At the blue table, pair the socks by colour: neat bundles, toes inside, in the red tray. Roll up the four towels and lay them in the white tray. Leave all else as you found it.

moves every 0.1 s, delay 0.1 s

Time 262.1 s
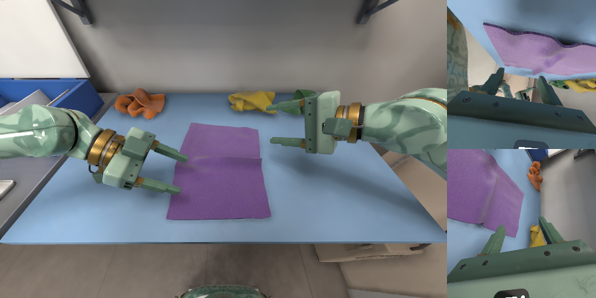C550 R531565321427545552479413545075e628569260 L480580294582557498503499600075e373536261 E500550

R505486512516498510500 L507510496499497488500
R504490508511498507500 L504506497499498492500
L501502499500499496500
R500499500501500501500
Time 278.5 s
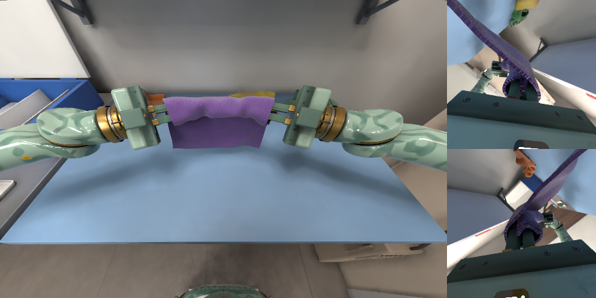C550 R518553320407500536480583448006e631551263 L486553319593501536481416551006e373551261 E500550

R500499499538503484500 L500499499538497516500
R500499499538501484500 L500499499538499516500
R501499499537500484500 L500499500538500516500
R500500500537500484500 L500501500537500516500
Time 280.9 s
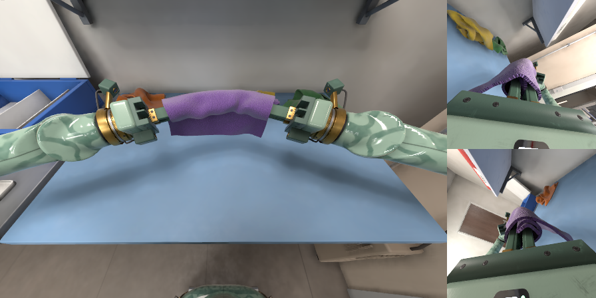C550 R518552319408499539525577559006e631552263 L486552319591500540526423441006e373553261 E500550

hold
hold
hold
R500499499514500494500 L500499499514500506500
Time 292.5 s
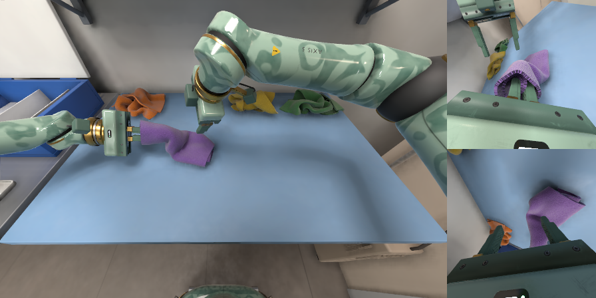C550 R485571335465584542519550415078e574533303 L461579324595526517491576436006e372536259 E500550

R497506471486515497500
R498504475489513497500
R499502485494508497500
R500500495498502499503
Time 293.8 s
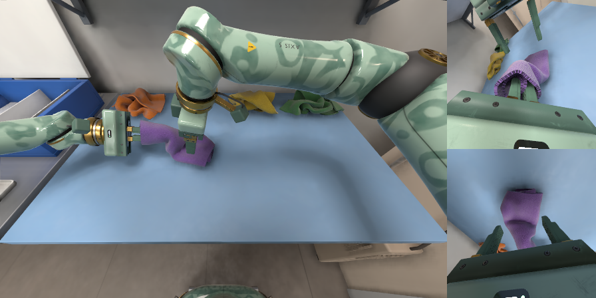C550 R484576321478595522491520402097e567532303 L461579324595526517491576436006e372536259 E500550

R514514506487508507509
R514514506488509507500
R512514505488508506500
R505519502492505504500
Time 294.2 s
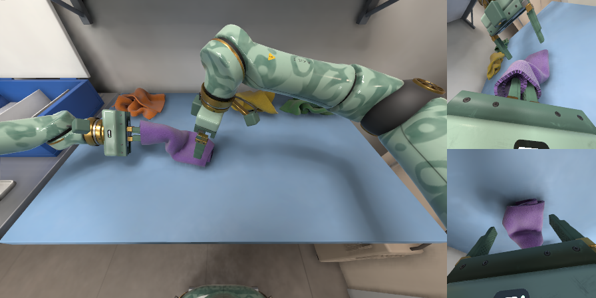C550 R490583323471595507478500402110e574542303 L461579324595526517491576436006e372536259 E500550

R497523499
R494526497
R494524497
R496515498
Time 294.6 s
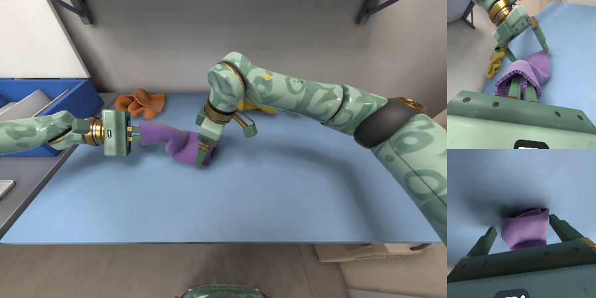C550 R489593323469595503475495403110e575549302 L461579324595526517491576436006e372536259 E500550

hold
hold
hold
R500499500500500500497
hold
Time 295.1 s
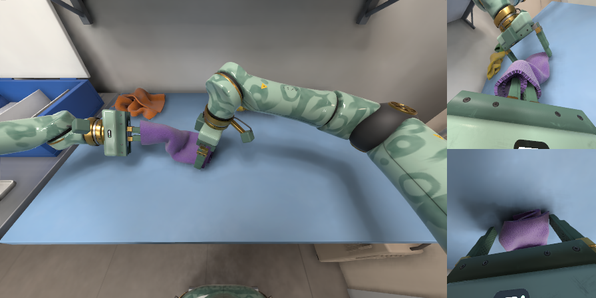C550 R488595323469595503475495403110e575551302 L461579324595526517491576436006e372536259 E500550

R500499499500500500497
hold
R501500500500500500497
hold
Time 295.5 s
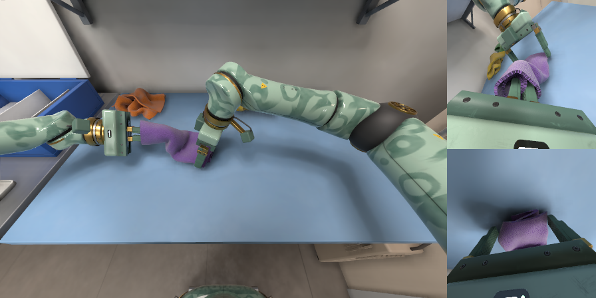C550 R488595323469595503475495403104e574551302 L461579324595526517491576436006e372536259 E500550

R500500499500500500497
R500499499
R500499499501500500497
hold
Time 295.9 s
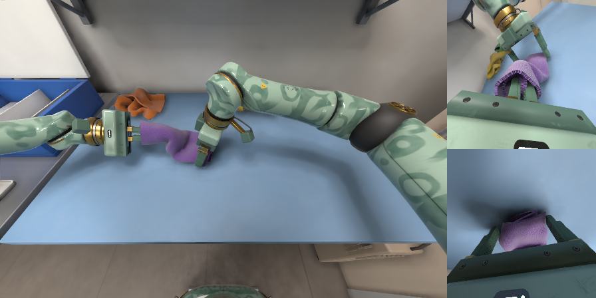C550 R489595323469595503475495403098e575551302 L461579324595526517491576436006e372536259 E500550

R500500500500500500497
hold
R500499499500500500497
R500499499
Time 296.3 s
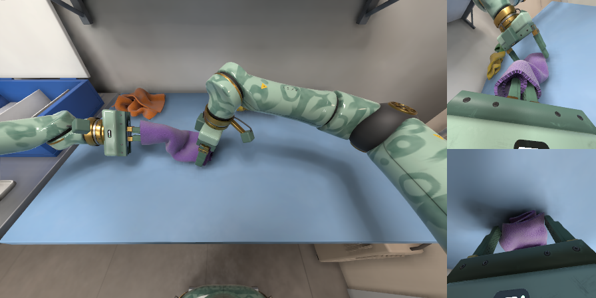C550 R488595323469595503475495403092e575551302 L461579324595526517491576436006e372536259 E500550

R500499500500500500497
hold
R500500499500500500497
hold
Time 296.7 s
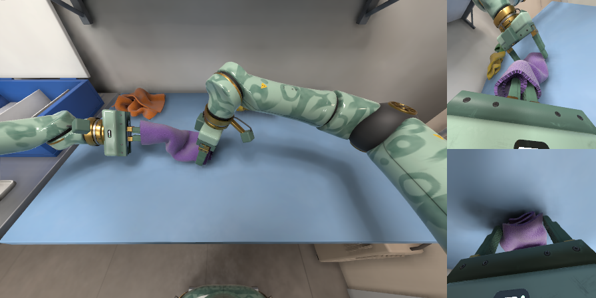C550 R488595323469595503475495403086e574551302 L461579324595526517491576436006e372536259 E500550

R500499499500500500497
R500499500
R500499500500500500497
hold
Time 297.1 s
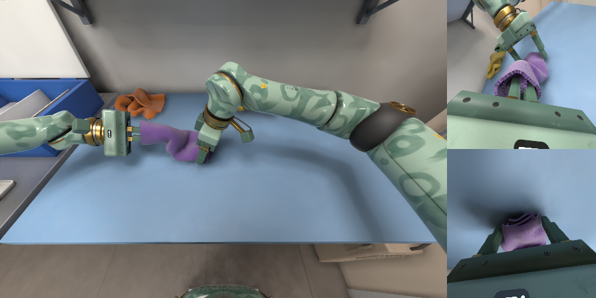C550 R488595323469595503475495403080e574551302 L461579324595526517491576436006e372536259 E500550

R501500499500500500497
hold
R500500500501500500497
hold
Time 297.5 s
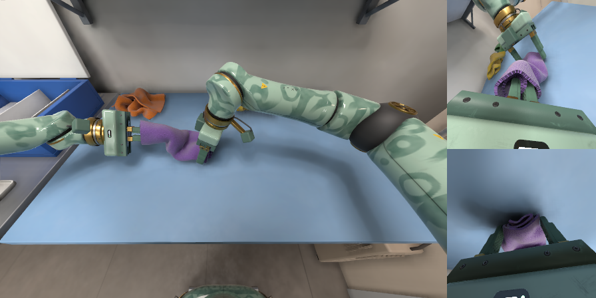C550 R489595323469595503475495403074e575551302 L461579324595526517491576436006e372536259 E500550

R500499499500500500497
hold
R500499500500500500497
hold
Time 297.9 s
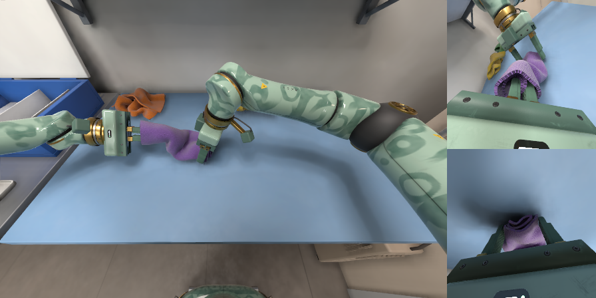C550 R488595323469595503475495403068e575551302 L461579324595526517491576436006e372536259 E500550

R500500499500500500497
hold
R500499499500500500497
R500499500
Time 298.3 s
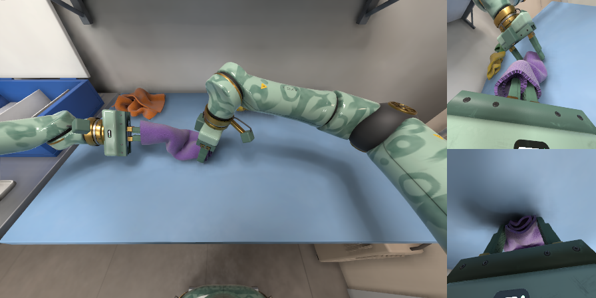C550 R488595323469595503475495403063e575551302 L461579324595526517491576436006e372536259 E500550

R500499500500500500497
hold
R500500499500500500497
hold
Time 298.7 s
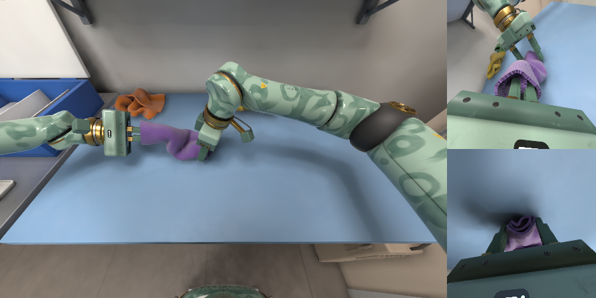C550 R488595323469595503476495403057e574551302 L461579324595526517491576436006e372536259 E500550

R500500499500500500497
hold
R501499500500500500497
hold
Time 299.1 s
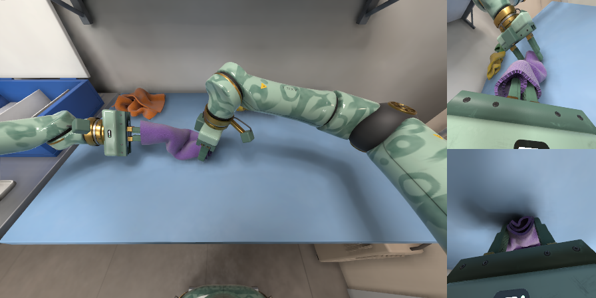C550 R488595323469595503476495403051e574551302 L461579324595526517491576436006e372536259 E500550

R500499500501500500497
hold
R500500499500500500497
hold
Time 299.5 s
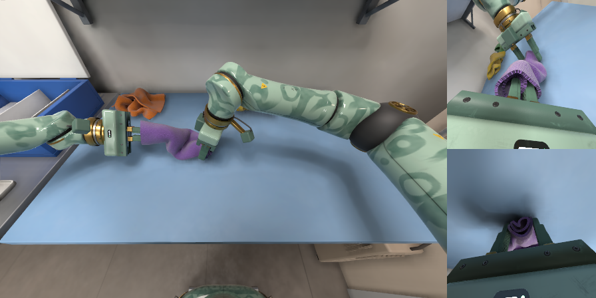C550 R488595323469595504476496403046e575551302 L461579324595526517491576436006e372536259 E500550

R500499499500500500497
R500499499
R500499499500500500497
hold
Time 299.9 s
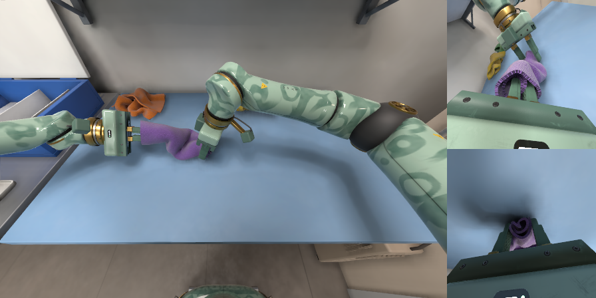C550 R488595323469595503476495403040e575551302 L461579324595526517491576436006e372536259 E500550

R500500500500500500497
hold
R500500499500500500497
hold
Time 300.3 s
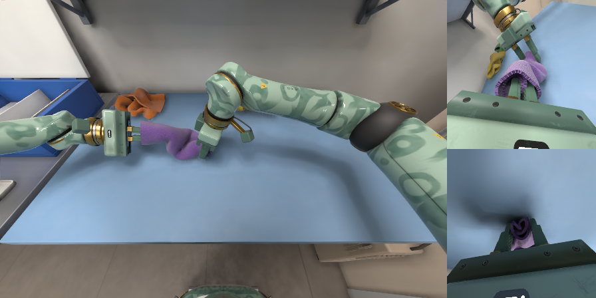C550 R488595323469595503476495403036e574551302 L461579324595526517491576436006e372536259 E500550

R500499500500500500497
R503496500501499499500
R507491501504497499497
R510487501505496498500
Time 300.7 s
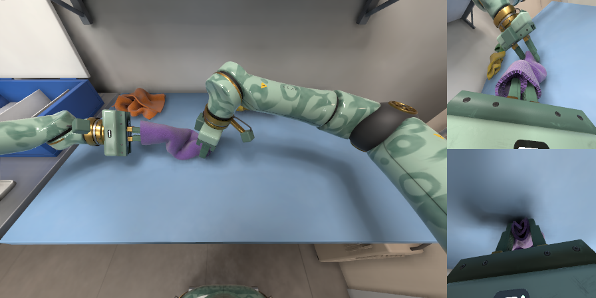C550 R489595323469595503476496403031e575551302 L461579324595526517491576436006e372536259 E500550

R511485501506495498497
R512486502505495498500
R513488503504496498497
R513490503504496498500
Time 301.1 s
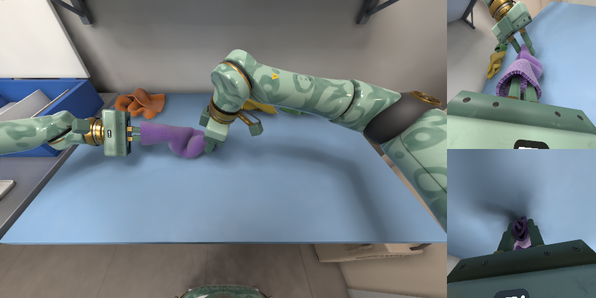C550 R493589324471595509483504402027e579546302 L461579324595526517491576436006e372536259 E500550

R513491503504496498497
R513491503503496498500e508495498
R513491503503496498500
R510493503503497498500
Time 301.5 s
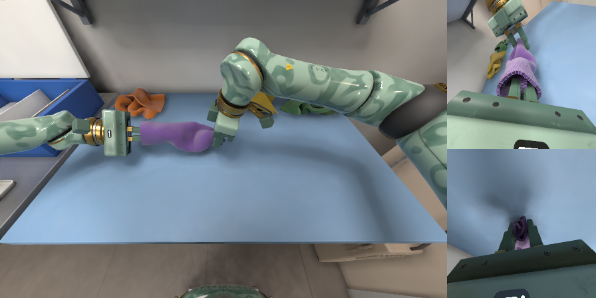C550 R499585325473596512488510401024e583543301 L461579324595526517491576436006e372536259 E500550

hold
hold
R500499499
hold
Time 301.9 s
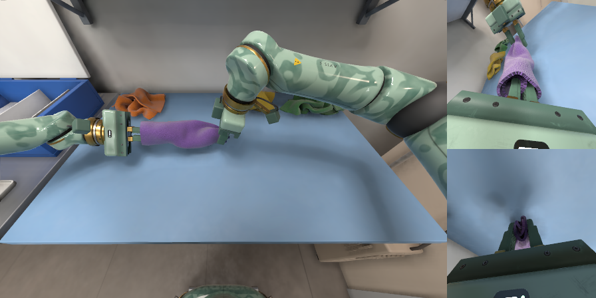C550 R501584326475596514491512401024e584541301 L461579324595526517491576436006e372536259 E500550

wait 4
R500501500 L500499499500500500510
R500503500 L500499499500500500504
R499507501 L498499499
R499510502 L494498498
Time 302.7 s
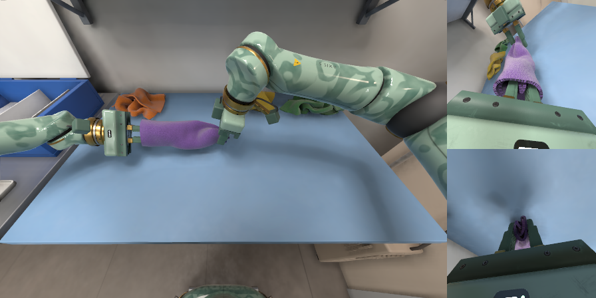C550 R501584326475596514491512401024e584542301 L461579324595526517491576436012e372536259 E500550

R498513503 L490497498
R499514504 L488496497
R500514504 L483495496e496495490
R500513504 L479493496e495495487
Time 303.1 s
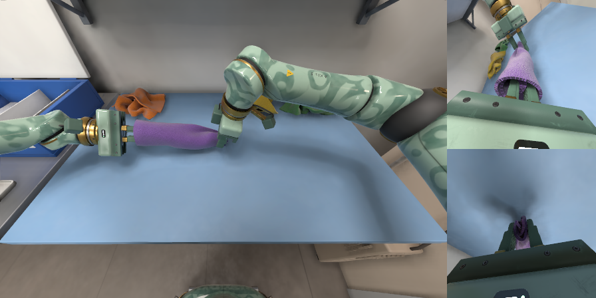C550 R501590328475596514491512401024e584545301 L457578323595526517491576436010e371535257 E500550

R500510504 L477492496e495497487
R500507503 L476493495e495498486
R501505502500499500497 L479494495e496498489
L483493499499499499505
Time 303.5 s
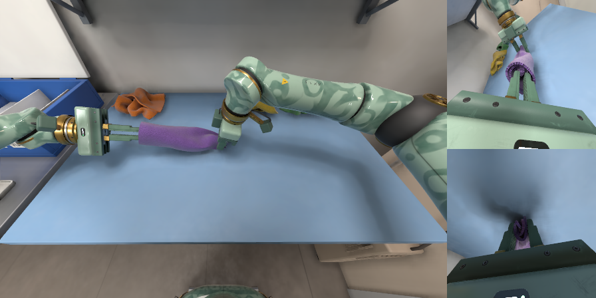C550 R501594330475596514491512401024e583547301 L448575321595526517491576436009e369533250 E500550

R500501500 L491488512495493497500
L498482525491487494504
L503477534488482491500
L503476537485479489506
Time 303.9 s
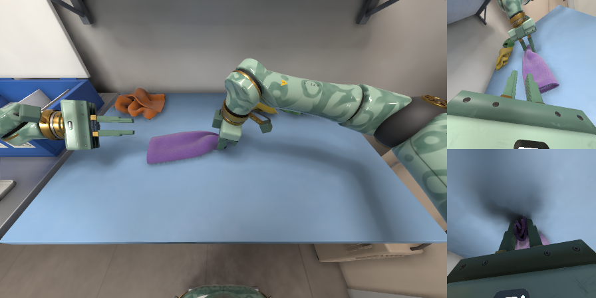C550 R501595330474596514492512401023e583547301 L444571326594523525501572431019e368533249 E500550

L503474540483478487500
L502474542481477485507
L500476542478475483500
L497479541477474482508
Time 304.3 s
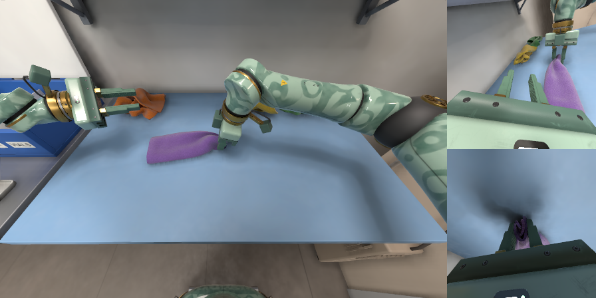C550 R501595330474596514492512401023e583547301 L445560343586516548535550421032e370530253 E500550

L496482539475474480500
L495486536473473478507
L494492531471473476500
L495498526470473476508
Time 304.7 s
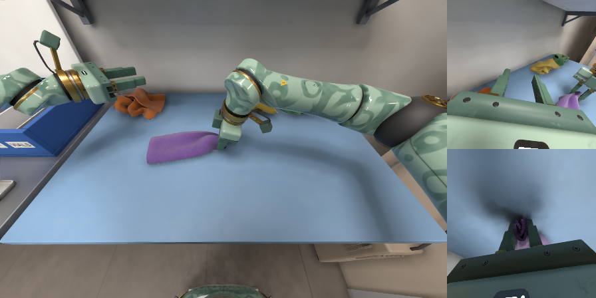C550 R501595330474596514492512401023e583547301 L443553360568516572572506431047e373527258 E500550

L496504520469474475500
L498510514468474475508
L500515506467474475500
L504519498467474476508
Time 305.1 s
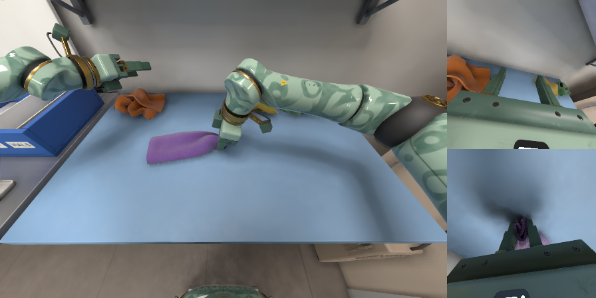C550 R501595330474596514492512401023e583547301 L441554369546532583584454472063e376528264 E500550

L507522490467475478500e511492514
L510525483466476479508e512488513
L513525476466477481500
L516524470466478483507
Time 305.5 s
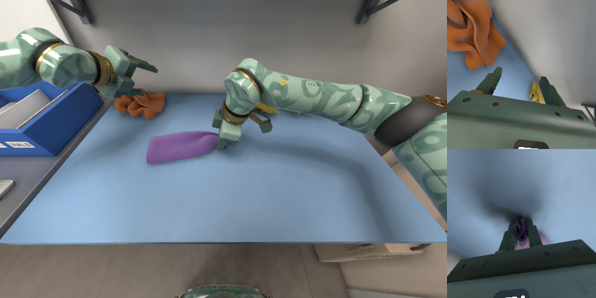C550 R501594330474596514492512401023e583547301 L444563366531559575563428530078e380525270 E500550

L518522464466480485500
L519519460466481487506
L518514458468483490500
L518511457469485492505
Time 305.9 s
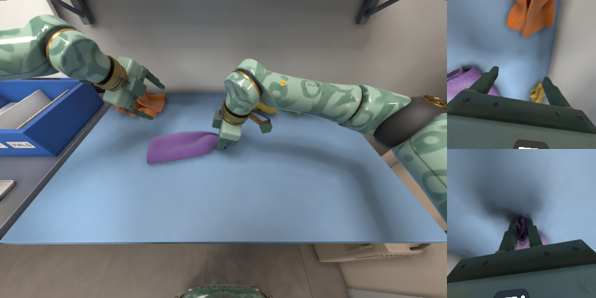C550 R501595330474596514492512401023e583548301 L450572354528581552534441573092e385523274 E500550

L517507457471487494500e509492507
L515504458473489495504
L513500462476490497500
L510498467480492498500
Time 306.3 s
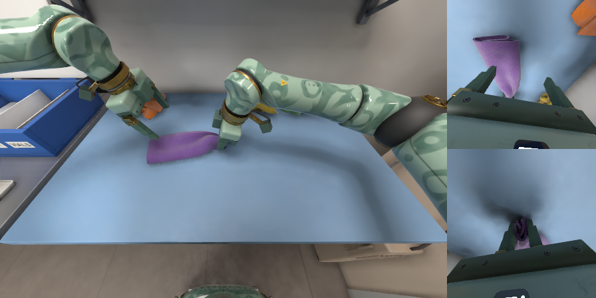C550 R501595330474596514492512401023e583547301 L458576334530594516507481598100e388520277 E500550

L506498480488496499500
L502499492
hold
hold
